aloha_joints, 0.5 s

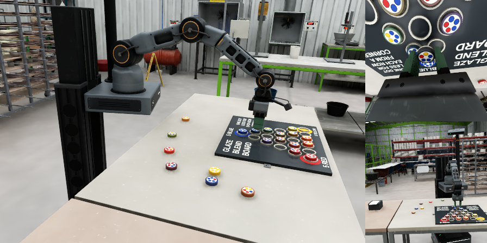R joints 14 63 63 0 55 1, 631 -139 65, -1 0 -100, -25 -97 0, 36. Torso joints 544. Base. Camera 380 -1229 464, -5 94 -35, 100 7 4
[0.239, 1.098, 1.091, -0.002, 0.963, 0.013, 0.38, 0.544, 0.000, 0.000, 0.000]

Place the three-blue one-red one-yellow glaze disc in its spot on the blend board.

[0.233, 1.301, 0.723, -0.002, 1.120, 0.019, 0.28, 0.544, 0.000, 0.000, 0.000]
